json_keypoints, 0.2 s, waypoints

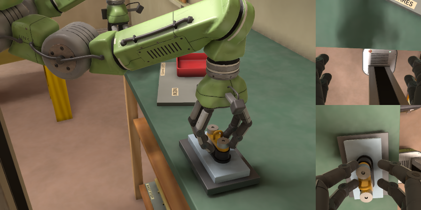R 439 -429 84, 1 0 -100, -100 9 -1, 31, tips 18 -23 146, 18 23 147, -18 23 147, -18 -25 147. L 355 154 96, 0 0 -100, 0 -100 0, 126, tips 18 74 147, 18 -74 147, -18 -74 147, -18 74 147. Base. Camera 168 -927 491, 24 83 -50, 95 -30 -3
{"right": {"points": [437.8, -428.9, 203.7, 464.1, -431.7, 83.9, 413.7, -427.2, 83.5], "thumb": [18.5, -23.2, 146.5], "index": [18.4, 23.4, 146.8], "middle": [-18.4, 23.2, 146.6], "ring": [-18.4, -24.9, 146.7]}, "left": {"points": [354.5, 154.2, 216.4, 354.5, 81.2, 96.4, 354.5, 227.3, 96.4], "thumb": [18.4, 74.0, 146.6], "index": [18.4, -74.1, 146.5], "middle": [-18.4, -74.1, 146.5], "ring": [-18.4, 74.1, 146.5]}, "base": [0.0, 0.0, 0.000]}

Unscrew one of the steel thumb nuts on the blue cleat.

{"right": {"points": [459.3, -435.5, 203.9, 485.1, -437.9, 84.0, 434.7, -433.4, 83.8], "thumb": [18.4, -22.7, 145.9], "index": [18.4, 23.2, 146.9], "middle": [-18.4, 22.5, 146.3], "ring": [-18.4, -22.5, 146.4]}, "left": {"points": [355.8, 155.4, 215.8, 355.8, 82.3, 95.9, 355.8, 228.4, 95.7]}, "base": [-0.2, 0.2, 0.000]}
